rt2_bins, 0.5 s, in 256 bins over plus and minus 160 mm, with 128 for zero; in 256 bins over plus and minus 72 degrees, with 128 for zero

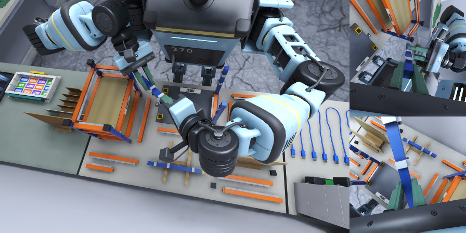R 366 -124 371, 35 36 -87, 72 -69 0, 17. L 450 -37 433, -60 -62 -50, -35 -36 87, 18. Base. Camera 627 36 834, -33 -11 -94, -18 98 -5

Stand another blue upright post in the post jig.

0 128 128 128 128 128 128 166 128 128 128 128 128 128 255 128 128 128
